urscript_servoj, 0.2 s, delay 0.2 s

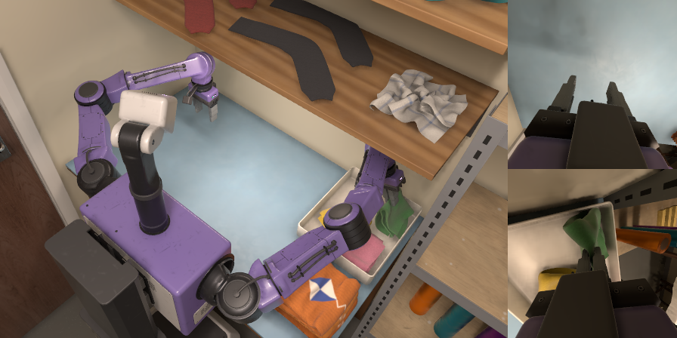R joints 109 22 50 50 -52 -97 54, 682 -343 106, 10 -42 -90, -5 -91 42, 9. L joints 105 60 85 94 -46 -116 72, 539 325 157, 6 0 -100, 0 -100 0, 59. Torso joints 641. Base. Camera -241 -493 1189, 51 39 -76, 64 -77 4
servoj([1.8963, 0.3861, 0.8699, 0.8737, -0.8991, -1.6948, 0.9407]) # right
rq_move(230) # right
servoj([1.8314, 1.0531, 1.4852, 1.6370, -0.7952, -2.0253, 1.2612]) # left
rq_move(94) # left
set_torso([0.641])
set_base([0.000, 0.000, 0.0000])

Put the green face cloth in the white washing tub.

servoj([1.8593, 0.3331, 0.8669, 0.8592, -0.8810, -1.6652, 0.9719]) # right
rq_move(239) # right
set_base([0.000, 0.000, 0.0004])
